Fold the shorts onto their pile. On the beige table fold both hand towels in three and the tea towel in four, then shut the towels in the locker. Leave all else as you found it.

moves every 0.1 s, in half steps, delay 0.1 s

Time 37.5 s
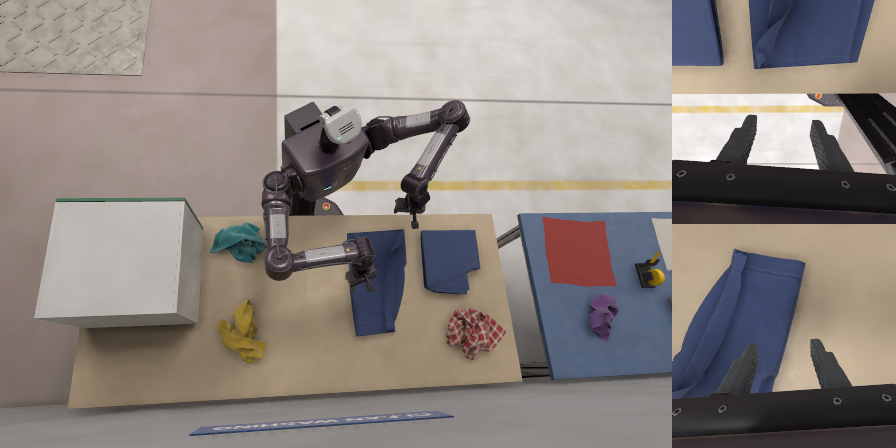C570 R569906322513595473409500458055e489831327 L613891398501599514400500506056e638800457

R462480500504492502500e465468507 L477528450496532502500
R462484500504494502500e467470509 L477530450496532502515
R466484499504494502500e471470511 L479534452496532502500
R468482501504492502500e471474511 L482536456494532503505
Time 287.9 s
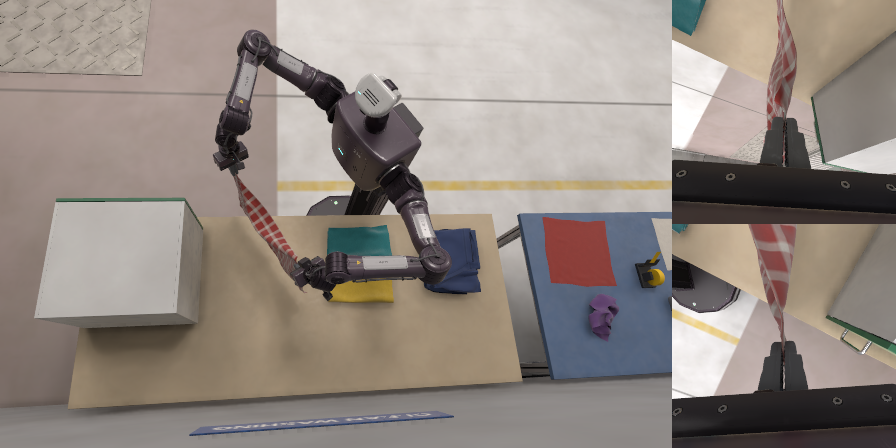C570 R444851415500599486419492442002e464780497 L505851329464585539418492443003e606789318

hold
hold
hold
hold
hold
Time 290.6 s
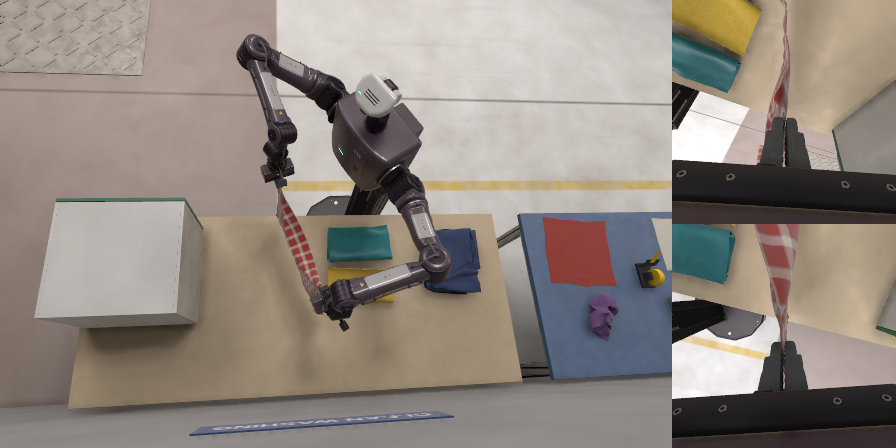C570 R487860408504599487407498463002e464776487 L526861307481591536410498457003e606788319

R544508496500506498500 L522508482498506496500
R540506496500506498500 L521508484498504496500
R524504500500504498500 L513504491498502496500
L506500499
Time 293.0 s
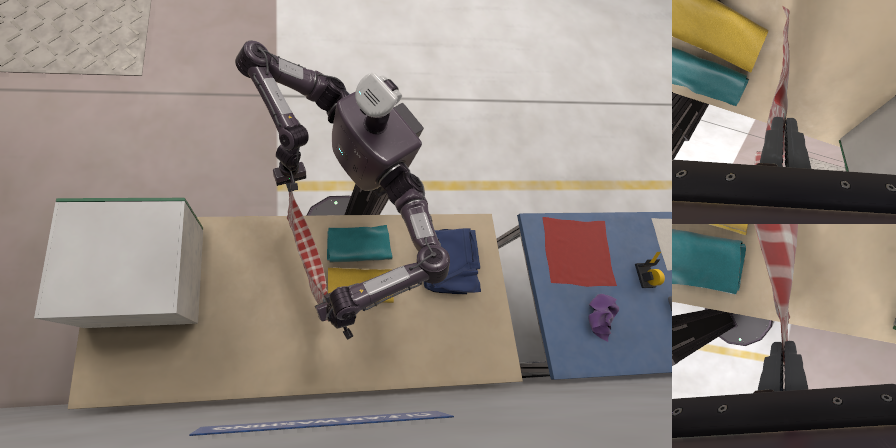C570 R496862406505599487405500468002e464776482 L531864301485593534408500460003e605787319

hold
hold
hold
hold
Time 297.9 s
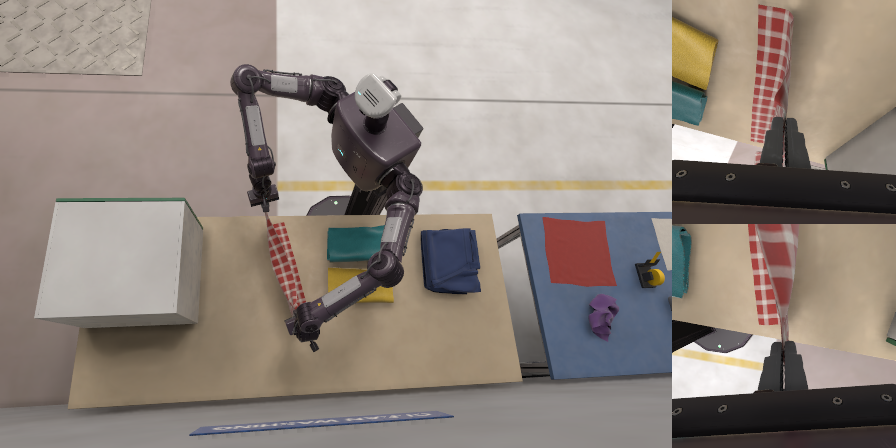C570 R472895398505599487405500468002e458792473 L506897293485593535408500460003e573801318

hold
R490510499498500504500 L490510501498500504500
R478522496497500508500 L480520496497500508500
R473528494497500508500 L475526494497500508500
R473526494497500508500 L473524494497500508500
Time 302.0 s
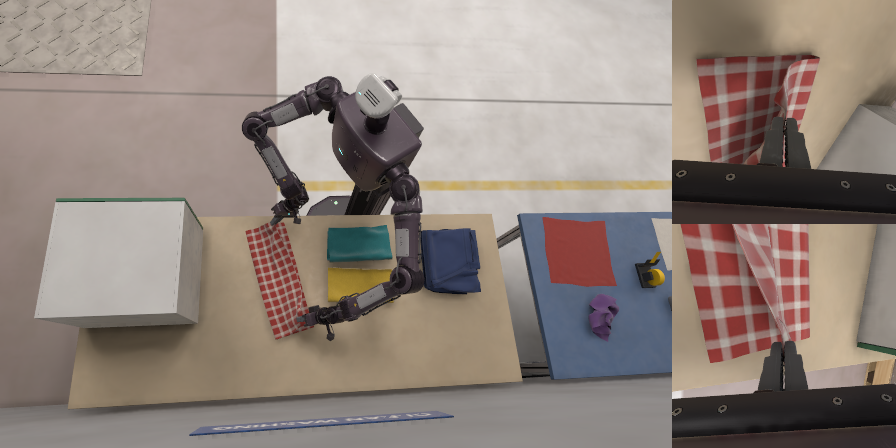C570 R477946399447578468425438475002e462839460 L509946294435576499428439467002e597832316

R523528510 L521528510498498498500
R523526510 L519528510496498498500
R513516509 L513516507
R506506503 L506504503
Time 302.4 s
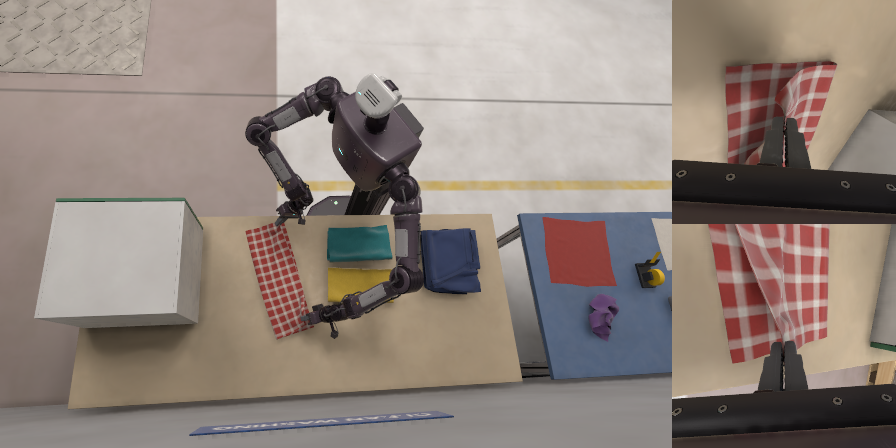C570 R481952401446578468425439475002e465843457 L514952296436577497428439467002e597835317

hold
hold
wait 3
L498496502
hold
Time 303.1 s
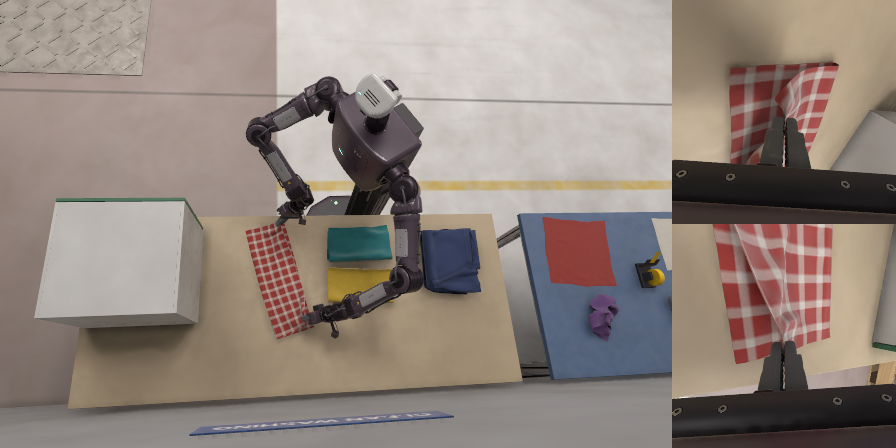C570 R482952401447578468425439475002e466844457 L514952296436577497428439467002e598836317

hold
hold
R505504508 L506504499502498500500
R511512511 L510510497
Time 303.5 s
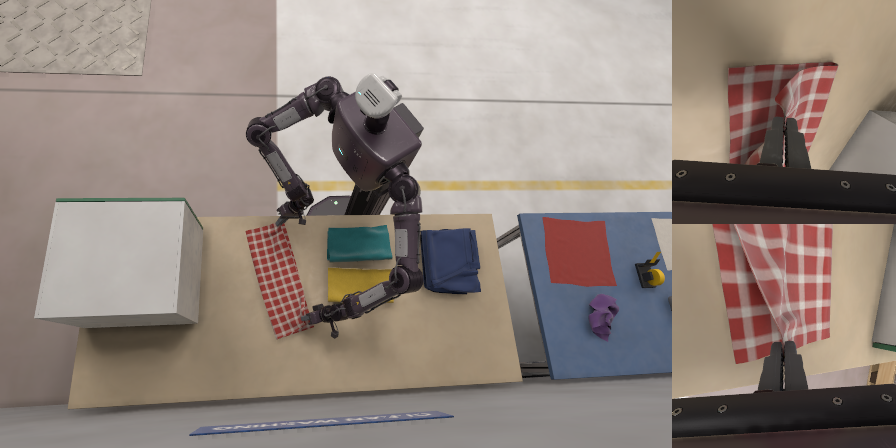C570 R482952401447578468425439475002e466844457 L514952296436577497428439467002e597836317

R515516511 L512514497502498502500
R515516511 L512514497
R513514511 L510514495500496502500
R513514511e509504485 L510514497
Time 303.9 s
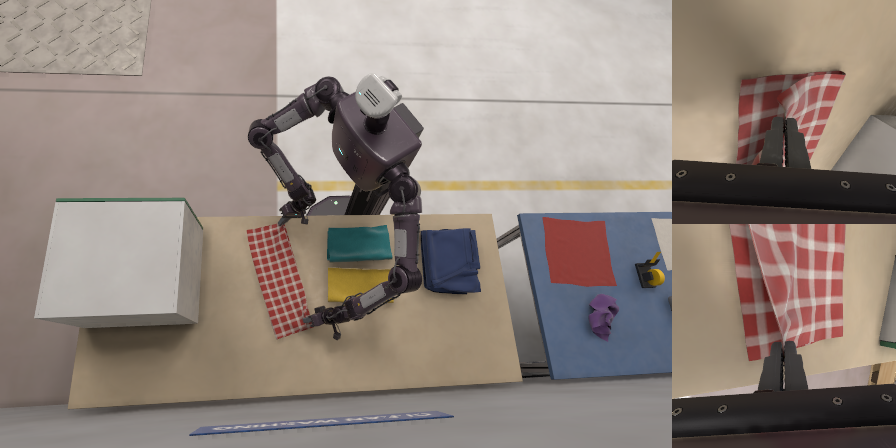C570 R485956403447578468425439475002e467846456 L516956294435576497429439464002e597838318

R513514511e509506485 L512514497502498500500
R513514511e507508491 L512512495502498500500
Re504506498
hold
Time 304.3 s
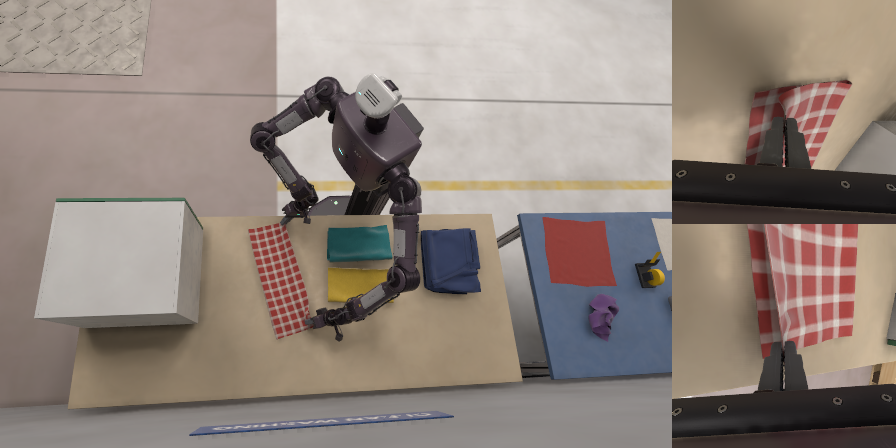C570 R487959405447578468425439475002e469848454 L518959293435576497430439462002e596841319

R500500504 L500498504
hold
hold
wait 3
R500498502498500500517 L500498502500500500516
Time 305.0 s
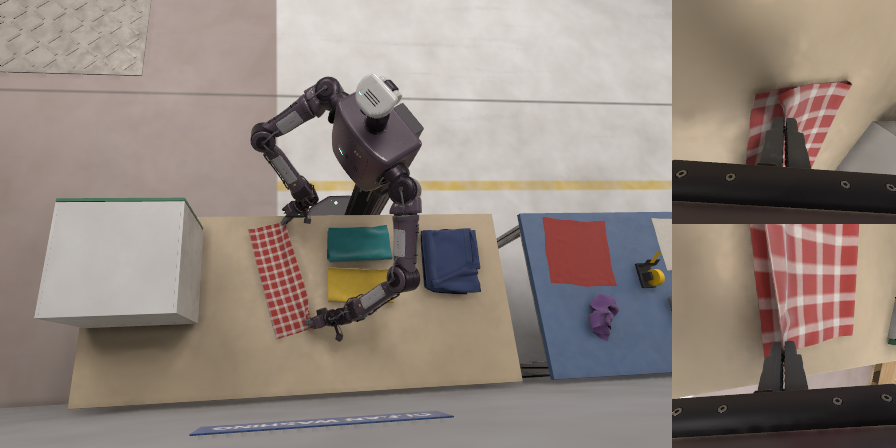C570 R487959405447578468425439475002e469848454 L518959293435576497430439462002e596841319

hold
R500498502500500500500
hold
hold
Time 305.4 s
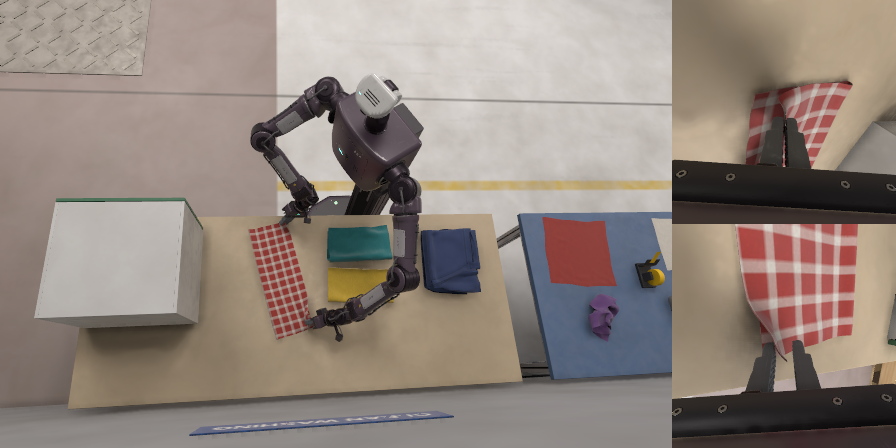C570 R487959405447578468425438475019e469848453 L518959293435576497430439462008e596841319

hold
hold
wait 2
R511492507 L511490507
R521484510 L521482510
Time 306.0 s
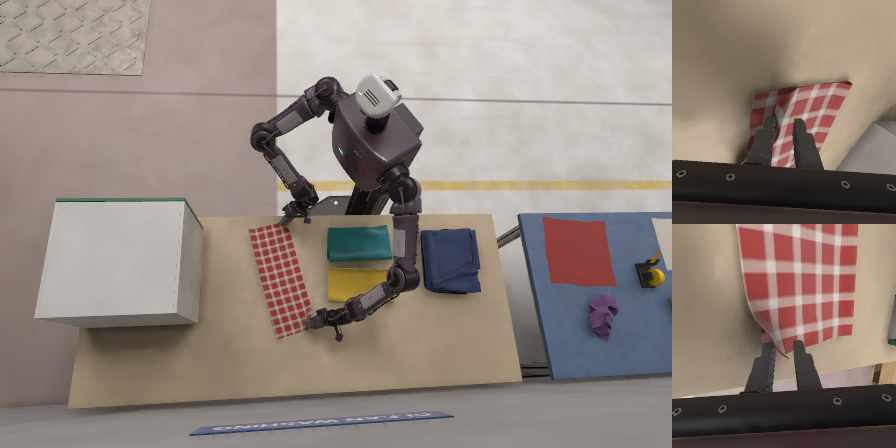C570 R487959405447578468425439475019e469848453 L518959293435576497430439462018e596841319

R525482510 L525478508
R523480508 L523478508
R521480508 L521478510
R521480508500500498500 L521478510
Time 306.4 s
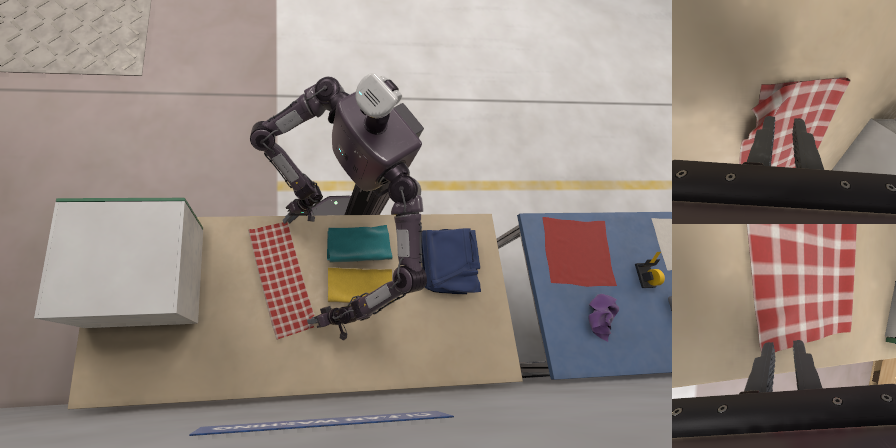C570 R492955406447578468425438475019e469849456 L523955294435576497430439462018e602837318

R521478510 L521476508502500498500
R519476510502500496503 L521476508502500496503
R521476510 L521474508502500496500
R519476508502500496500 L519474508502500496500e514474497
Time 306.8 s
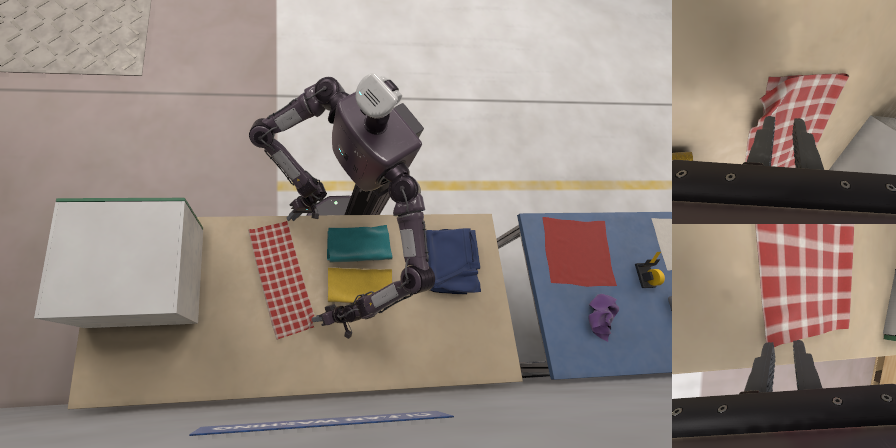C570 R496951408448579468424440475019e468850461 L527951296437577497429441462018e607832317

R515474507 L513474507e506474495
R509474505500500496504 L507472505502500496503e504476496
R504474504501500494500 L504472504501500492500e508476497
R500472502503500490500 L502470504503500490500e506478497
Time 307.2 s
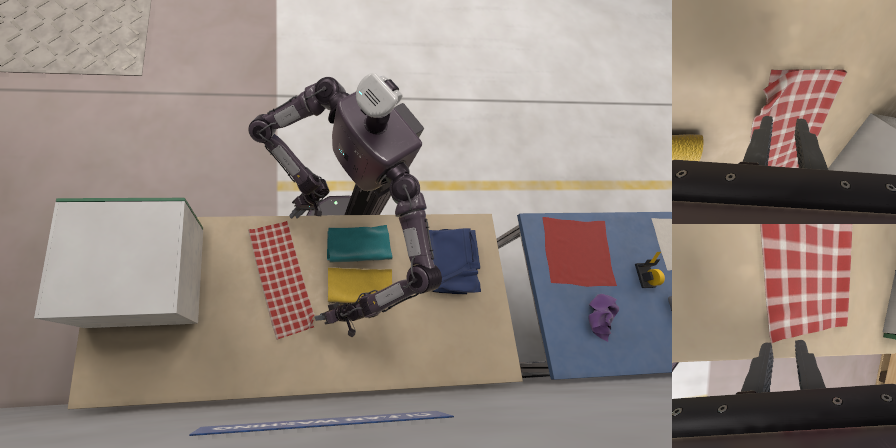C570 R500945409451581469422443474023e467852467 L530945297439579498428443461023e610826317

R500472502503500488500 L500470504503500490500
R500472502503500490500 L500470502503500490500
R500472502503500490500 L500470502503500488500
R498470502503500490503 L498468502505500487503
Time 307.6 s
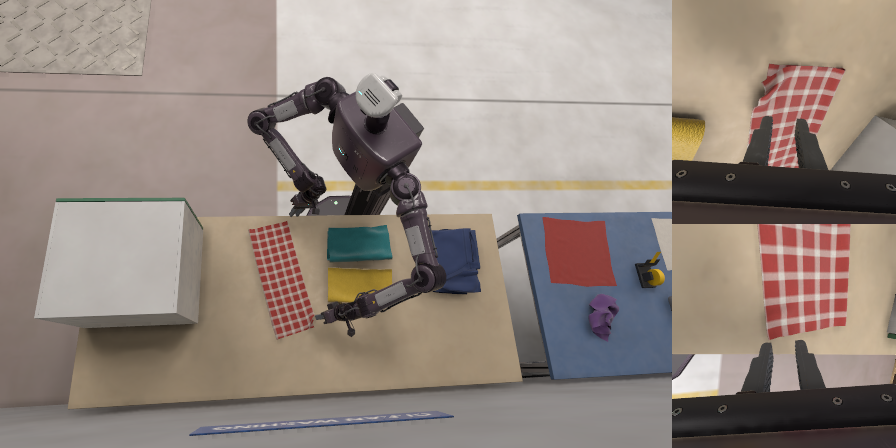C570 R500939409457586471418450473023e467853476 L530939297445584500423450460023e613822317

R498468502503500490500 L496468502505500489500
R498470502503500490504e516518519 L496468500503500490504
R496468500503500490500e511514507 L496466500503500488500
R496470500503500490500e510508499 L496468502503500488500
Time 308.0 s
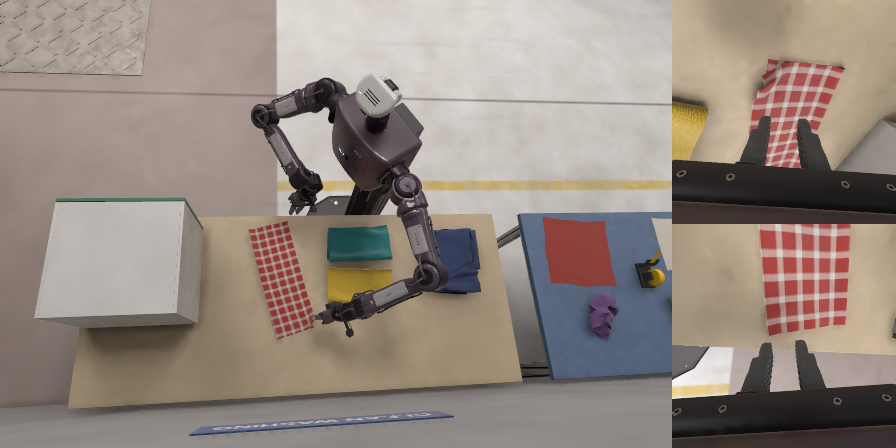C570 R499933409465590473414458471027e469857483 L530933296452588502420458458027e613818316

R498482502503500494500 L498480502
hold
hold
R500498502
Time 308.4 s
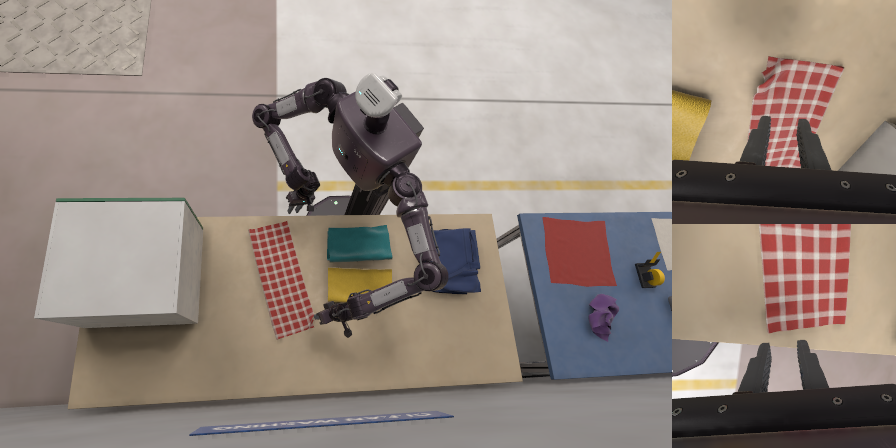C570 R498929409469592475412463470027e470859483 L529929296457590504418463458027e613816316

L500496504502498500500
R494494503502498498500 L497490510504486496500
R488488501503496494503e484480496 L494484519505472489503
R486484501503496494500e479472492 L494480523507466487500
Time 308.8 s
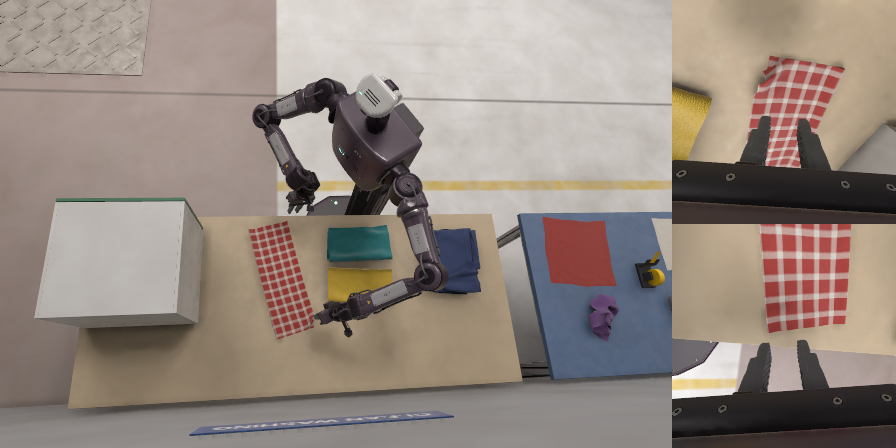C570 R498928408470592476412463469027e470858483 L529928297458591503419464453027e613816316

R486486501503496494500e481472494 L494482523507466487500
R486486499503494494500e486474497 L492482521507466489500
R486486499503494494500e485472495 L492482523507466489504
R486486499504496496500e483474494 L492482521507466487500
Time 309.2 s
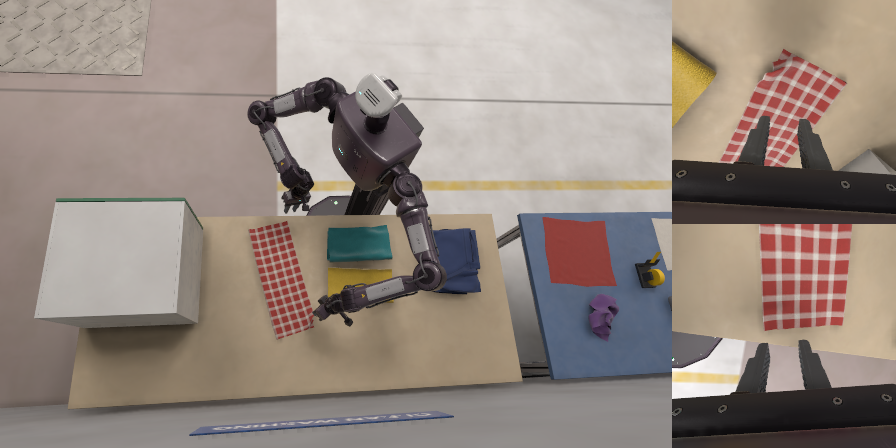C570 R495925408475594477412468465030e466852482 L527924301466594499431474432030e611815316

R486488499506496495503e483474492 L490484523507468487500
R484488500505494493500e488474497 L490484523507466487500
R484488498503494494500e488474499 L490484523507466489500
R484488498503496494500e488476497 L490484523507466489503
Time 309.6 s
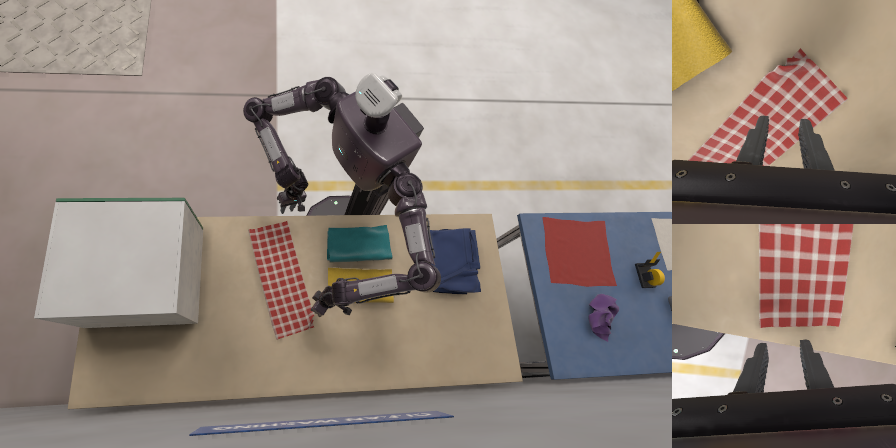C570 R491923407480596480412474461033e463847481 L525921305476597496449484415031e605814315

R484488500503496494500e490476497 L488484523507466487500
R484490500503494494500e492476497 L486486521507466487500
R484490498503494494503e491476495 L486488523507466487500
R482490498503494494500e493476493 L488490523507466489500
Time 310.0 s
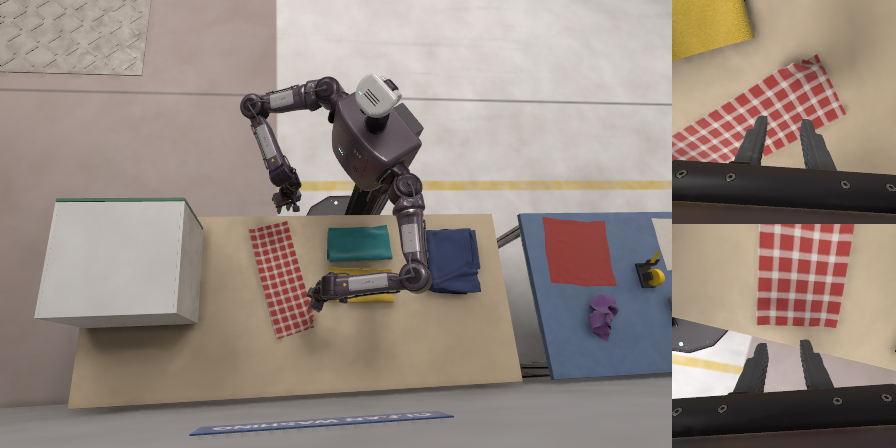C570 R488920406485597482412479457033e460841481 L522918310485599497472493404034e598814314

R482490498504494496500e491476493 L486490523507466489500
R484492498504496496500e491478495 L486490521505466491500
R484492496503494494500e494480497 L484490522503466494500
R480490496501494494500e494484505 L484490522503464494500
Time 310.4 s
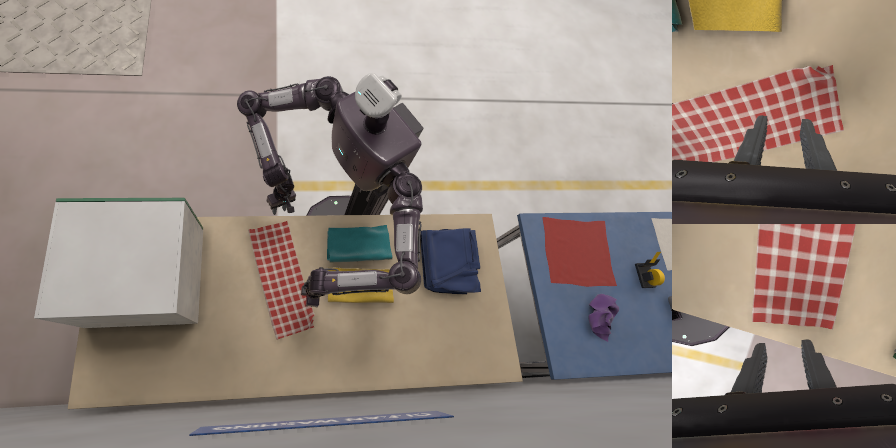C570 R483919405490598485414484452036e458836480 L519916314494600499498499400034e590814314

R478492496499494494500e497490506 L484490524504464496500
R476492496499494494500 L482490526502464498500
R476492496499494494500 L480490524502464496500
R476492496500494496500 L480492524502464496500
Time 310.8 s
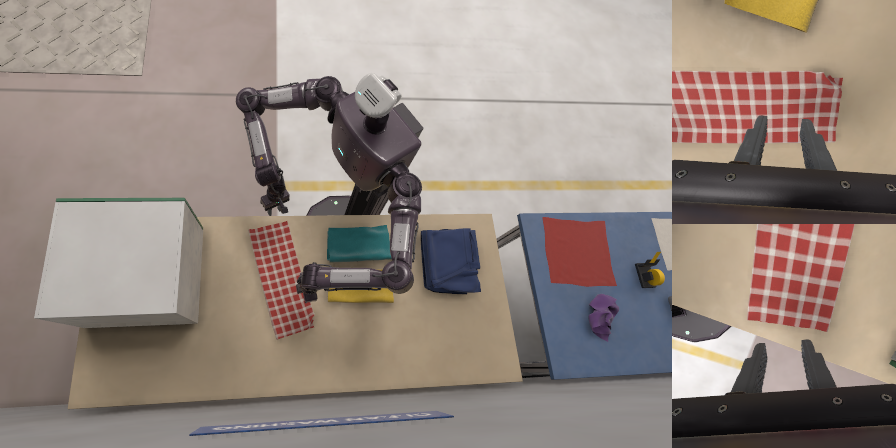C570 R478917403495599485415488448036e457833481 L515914318497600500525501403034e585814314

R473494494502494496500 L478492524502464498500
R473494494501494494500 L480492524502464498500
R475492494499494494500 L480492524502464496500
R477492494500494496500 L478494524502464496500
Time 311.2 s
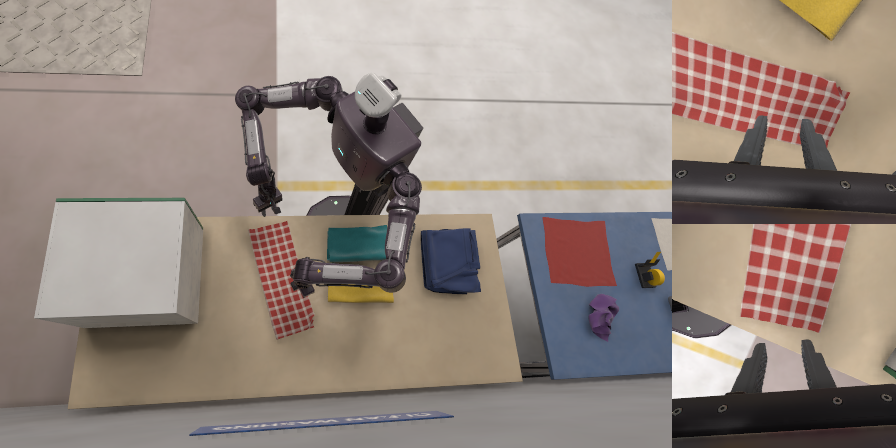C570 R472916402500599486417492444036e457832482 L510913323499600502551502414034e579816315

R477494494500494496500 L476492524502464498500
R477496492499494494500 L478494526502464498500e463496510
R477494490499494494500 L478494526502464496500e459484514
R479492490499494494500 L478494526502464496500e461494514
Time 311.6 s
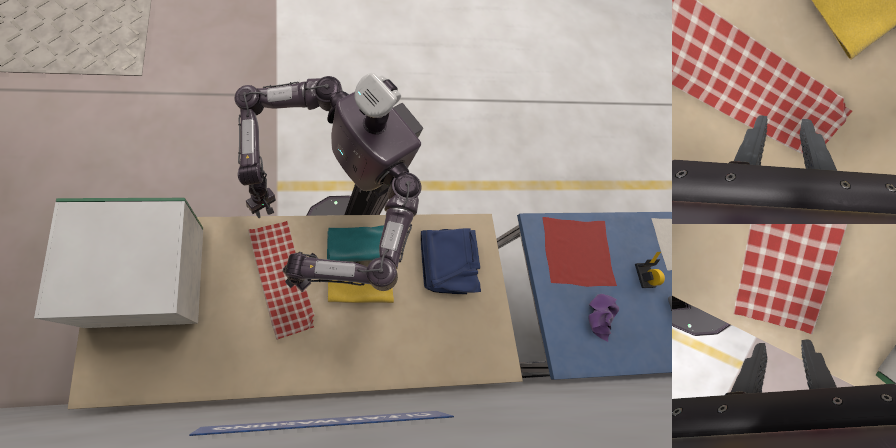C570 R467915400505599486420495440036e457831481 L505912328501600503572502431034e572816317

R481494490500494496500 L478494526502464498500e463494512
R485496491502494496500 L480498526502464498500e465490513
R487494489500494496500 L478496526502464498500
R489494489500494496500 L480498526504464498500
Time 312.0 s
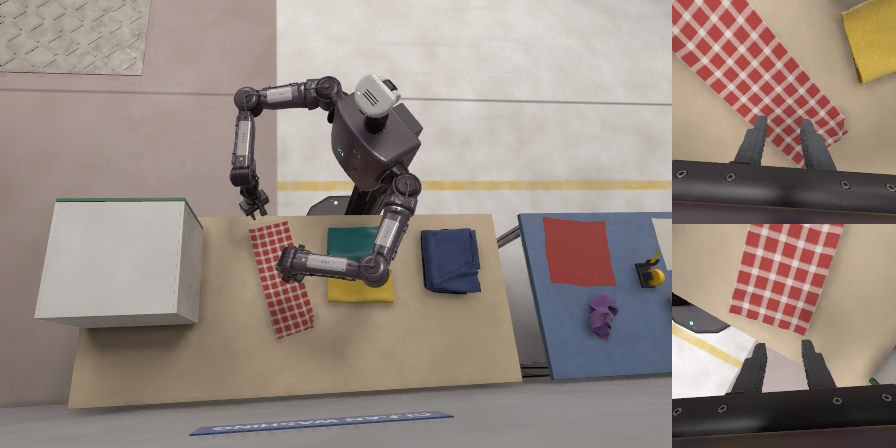C570 R462914397510599487423499437036e456830478 L499911333502600505589500454034e566814319

R491496489500494498500 L481498528504464500500
R491496489500494500500 L479498528502464502500
R491496489 L481498528502462502500
R491494489500496502500 L481500528504462502500
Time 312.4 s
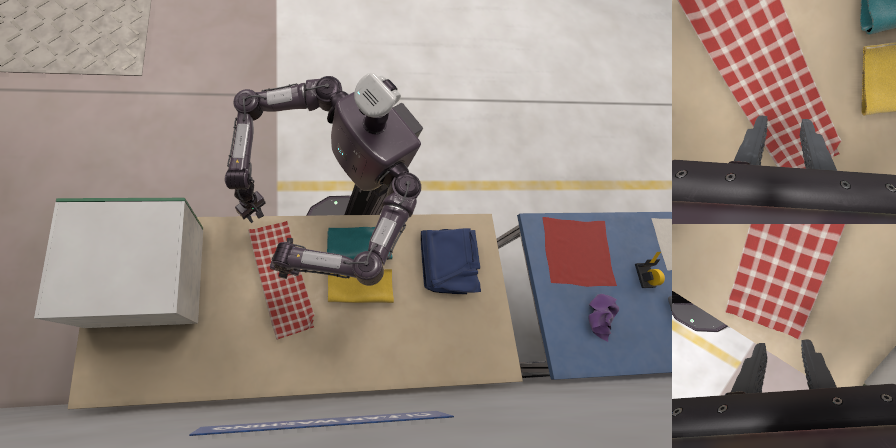C570 R460913394512598487426500433036e457829475 L494911339501600508598501480034e562816321

R491496489500494500500 L481498530504464502500
R493496489500494500500 L481498530502464500500
R493496491500496500500 L481498530502464500500
R493496491500496500500e502490478 L481500530504464502500
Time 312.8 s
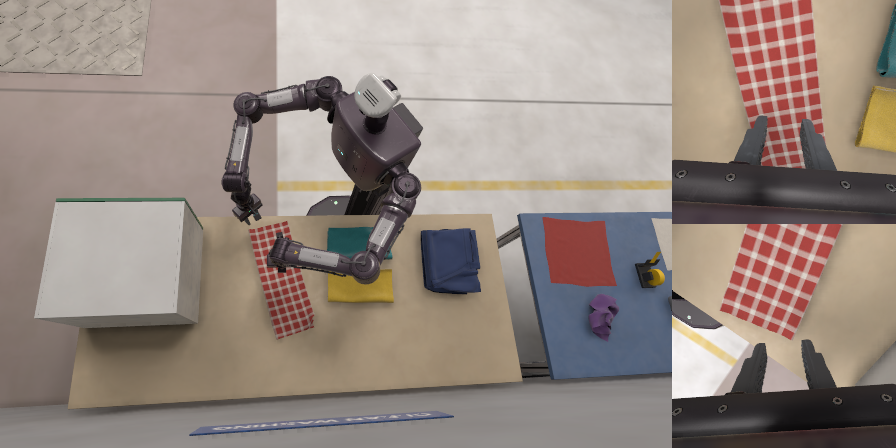C570 R457913391512598488428500430036e457828471 L489911345498599510600501509034e559819323

R493496491500494500500e500480474 L481500532504464502500
R493496489e502484476 L481498532502464502500
R493496489500496502500e502486476 L481498532502464502500
R493496491500494500500e504488478 L481498534504464502500
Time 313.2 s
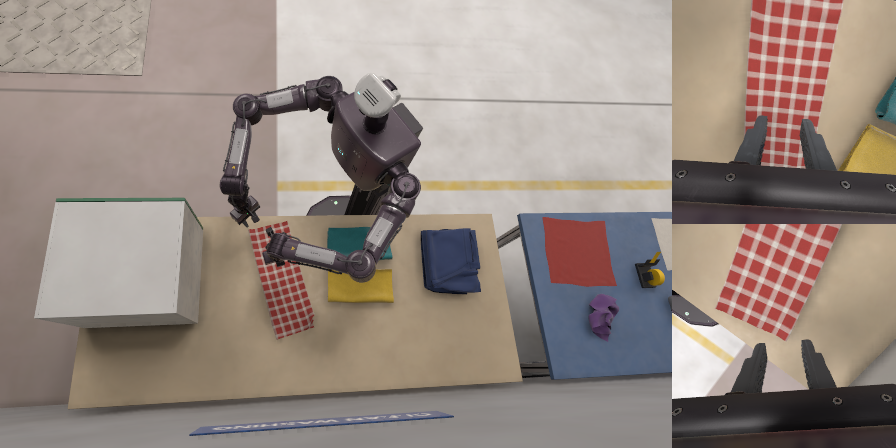C570 R455912388513598488431501428036e457826468 L484911351494599512593501536034e557822324

R495496490500494500500e504488478 L481500534504464500500
R497496490500496500500e504486478 L479498534502464502500
R497498490500496500500e504488476 L481500536502464502500
R495496490498496500500 L481498534504464502500
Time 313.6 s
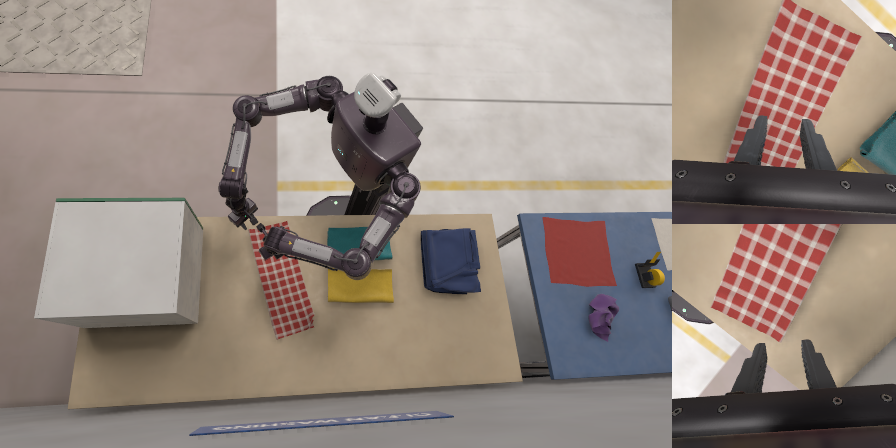C570 R454912386513598489434501425036e457822464 L479911359490599512580501560034e554825326

R497496490500496500500 L483498532504466502500
R499498494500496502500 L490498519502480500500
R502498500 L497498508500494500500
R502498502500500500500
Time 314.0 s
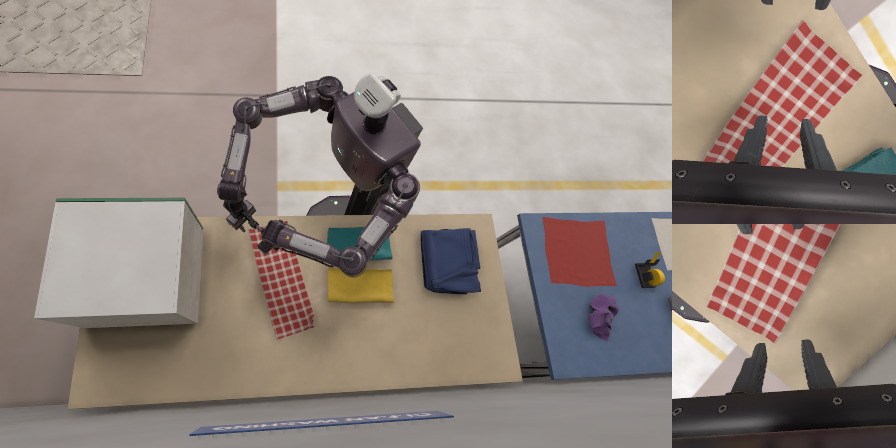C570 R453911384513598489436500423036e458821461 L475911364487598512564499577034e551827329

hold
R504498502
hold
hold
L504500500
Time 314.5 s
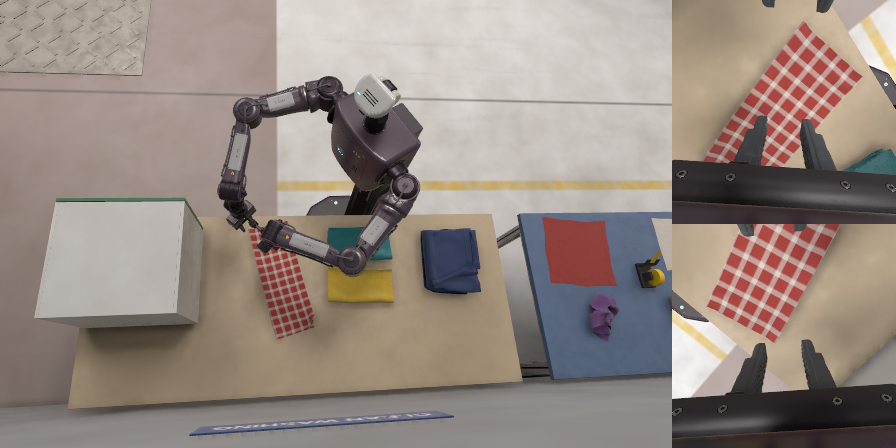C570 R453911384513598489436500423036e458821461 L475911365487598511564500577034e551827329

R504498502
hold
L504498502
hold
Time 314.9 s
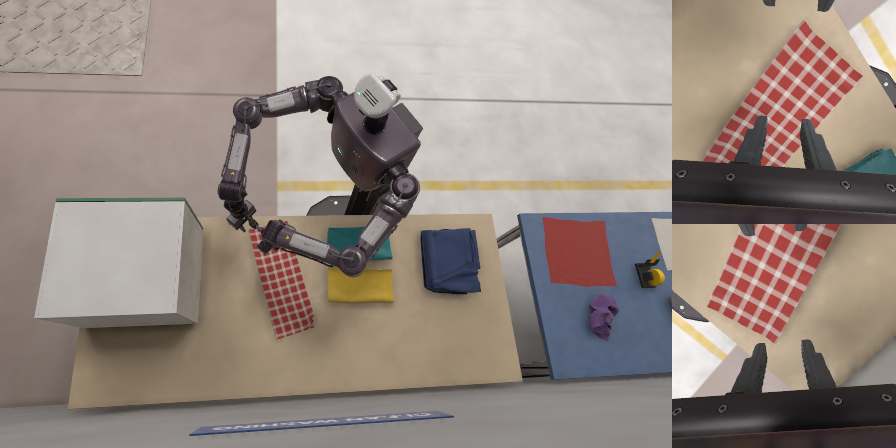C570 R453911384513598489436500423036e458821461 L475911364487598511564500577034e551827329

hold
B501499502
B503497508
R502500502 B507493518
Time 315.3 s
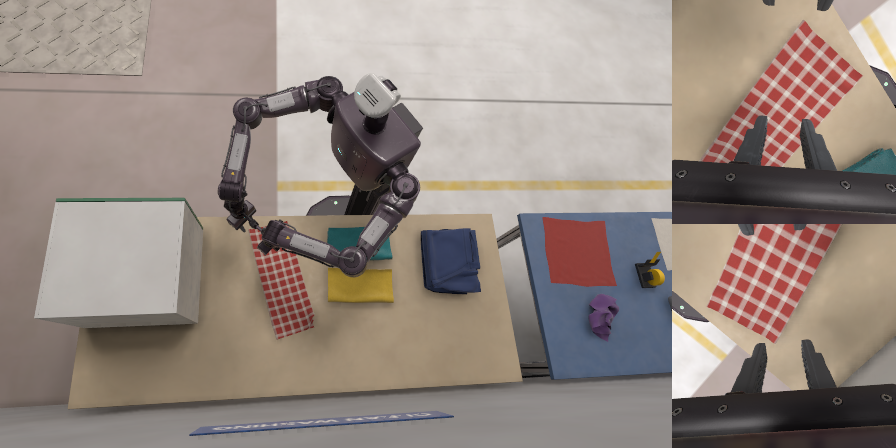C570 R453911383513598489436500423036e457821461 L476911364487598511564500577034e551827329

B510488528
B514485536
B517482544
B521479552
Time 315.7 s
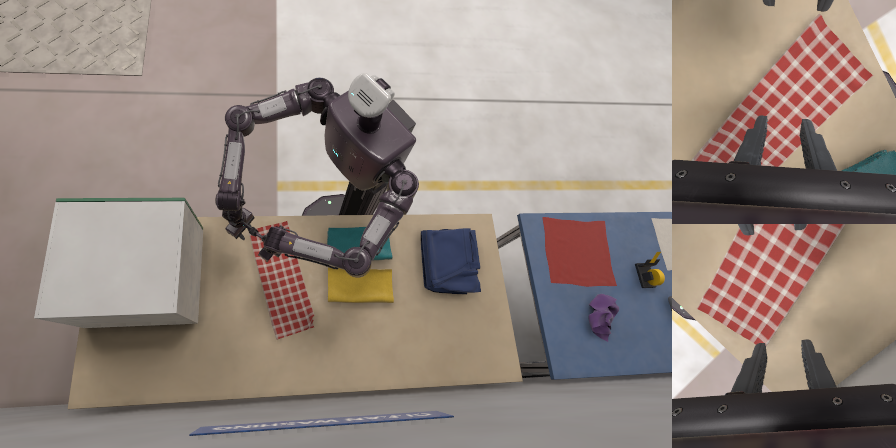C570 R452911374514598490444500417036e451821453 L477911357486598510556500583034e554827329

B523476559
B525474565
B528473571
B530471575
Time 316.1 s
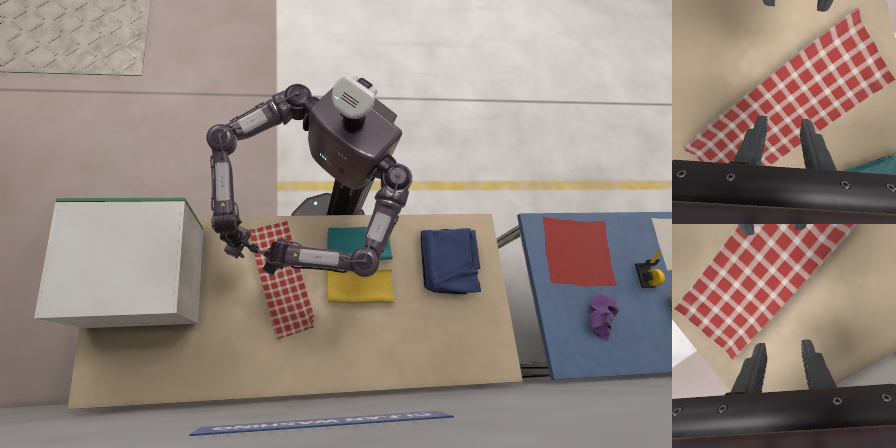C570 R452911354516598493460500408036e437821433 L480911342484599507540500592034e561827329

B531470577
B531469579
B532469580
B532469580
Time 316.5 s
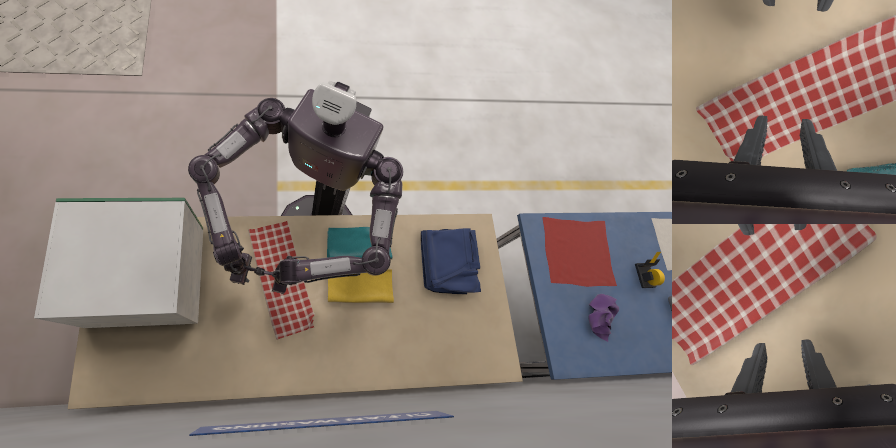C570 R459912329517598497483500401036e425821403 L488912324483599503517500599034e570827331

B531469579
B530470576
B528472572
B526474567
